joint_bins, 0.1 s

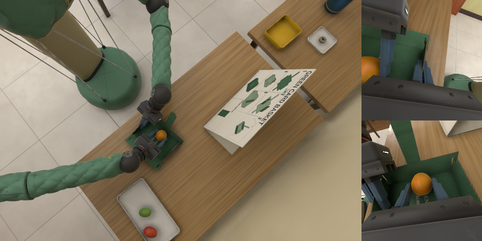R joints 46 57 -71 101 -75 38 -57, 728 -226 808, 19 74 -65, 97 -25 0, 50. L joints 33 13 -57 96 -111 68 -48, 624 -226 803, -17 -72 -67, -97 24 0, 1. Torso joints 755. Camera 847 -244 1759, -7 14 -99, 87 49 0

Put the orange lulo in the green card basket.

128 128 128 128 128 128 128 143 128 128 128 128 128 128 128 57 128
